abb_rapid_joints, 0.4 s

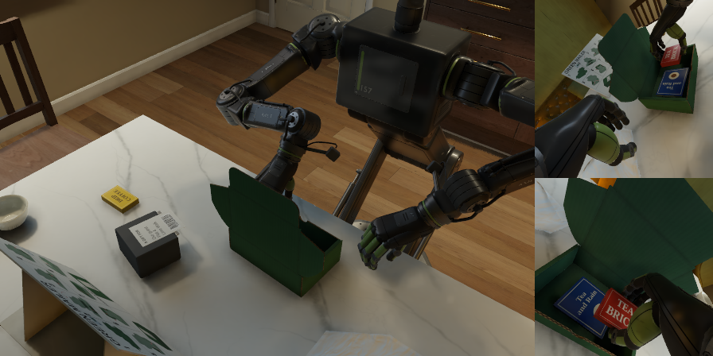R joints 61 23 -67 112 30 -100 71, 484 -46 857, 1 -1 -100, 100 -3 1, 51, tips 15 12 124, 21 79 125, 4 79 125, -13 78 122, -28 75 109. L joints 118 63 -126 104 115 -33 -21, 506 237 920, 9 -10 -99, -66 74 -13, 31, tips 15 -24 125, 21 -70 125, 4 -69 125, -12 -71 121, -27 -73 109. Torso joints 345. Base. Camera 1212 499 1713, -61 -48 -64, -62 78 1
T_ROB_R: MoveAbsJ [60.7,23.4,-66.5,111.8,30.2,-99.8,71.0], vmax, fine, tool0;
T_ROB_R: g_MoveTo 51.3;
T_ROB_R: Set_thumb [15.1,12.5,124.3];
T_ROB_R: Set_index [21.1,78.7,125.4];
T_ROB_R: Set_middle [4.1,78.9,124.8];
T_ROB_R: Set_ring [-12.9,78.0,122.2];
T_ROB_R: Set_little [-28.1,74.9,109.1];
T_ROB_L: MoveAbsJ [117.9,62.8,-126.5,104.0,114.5,-33.2,-21.3], vmax, fine, tool0;
T_ROB_L: g_MoveTo 30.6;
T_ROB_L: Set_thumb [15.3,-24.0,124.8];
T_ROB_L: Set_index [21.2,-69.7,125.2];
T_ROB_L: Set_middle [3.6,-69.5,125.2];
T_ROB_L: Set_ring [-12.5,-70.8,121.5];
T_ROB_L: Set_little [-27.2,-72.5,108.9];
Set_torso [345.3];
Set_base [0.0,0.0,0.0];

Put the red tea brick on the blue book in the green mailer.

T_ROB_R: MoveAbsJ [57.7,15.7,-71.9,99.8,23.4,-92.3,72.7], vmax, fine, tool0;
T_ROB_R: g_MoveTo 36.4;
T_ROB_R: Set_thumb [15.4,20.9,123.5];
T_ROB_R: Set_index [21.0,74.1,124.6];
T_ROB_R: Set_middle [4.1,76.9,124.3];
T_ROB_R: Set_ring [-12.7,76.4,122.0];
T_ROB_R: Set_little [-28.0,74.7,109.0];
T_ROB_L: MoveAbsJ [118.0,62.7,-126.5,104.1,114.4,-33.2,-21.1], vmax, fine, tool0;
T_ROB_L: g_MoveTo 30.8;
T_ROB_L: Set_thumb [15.4,-23.7,124.8];
T_ROB_L: Set_index [21.1,-69.5,125.4];
T_ROB_L: Set_middle [3.6,-69.7,125.2];
T_ROB_L: Set_little [-27.2,-72.3,108.9];
Set_base [-0.1,0.0,0.0];
